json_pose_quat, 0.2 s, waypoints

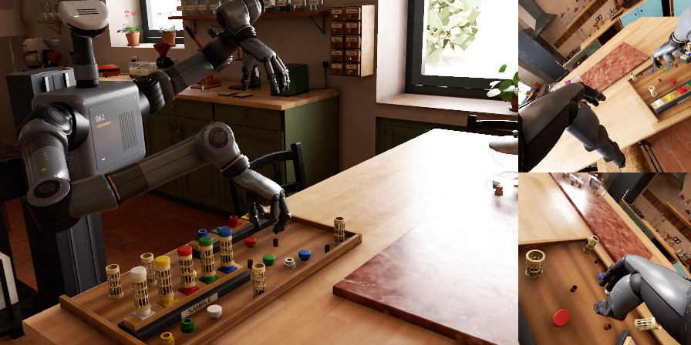R 643 -186 85, 0 0 -100, 99 11 0, 29, tips 16 24 124, 26 70 125, 6 70 124, -13 40 66. L 504 161 334, 0 0 -100, -97 26 0, 96, tips 17 13 122, 29 -106 123, 6 -107 125, -18 -107 121. Camera 1048 -1196 549, -37 88 -30, 93 37 -4
{"right": {"position": [0.643, -0.186, 0.085], "rotation": [0.002, -0.666, -0.746, 0.000], "gripper": 0.029, "thumb": [0.016, 0.024, 0.124], "index": [0.026, 0.070, 0.125], "middle": [0.006, 0.070, 0.124], "ring": [-0.013, 0.040, 0.066]}, "left": {"position": [0.504, 0.161, 0.334], "rotation": [0.001, -0.610, 0.792, 0.000], "gripper": 0.096, "thumb": [0.017, 0.013, 0.122], "index": [0.029, -0.106, 0.123], "middle": [0.006, -0.107, 0.125], "ring": [-0.018, -0.107, 0.121]}}

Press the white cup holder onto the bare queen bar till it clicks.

{"right": {"position": [0.667, -0.200, 0.083], "rotation": [0.000, -0.725, -0.689, -0.001], "gripper": 0.030}}
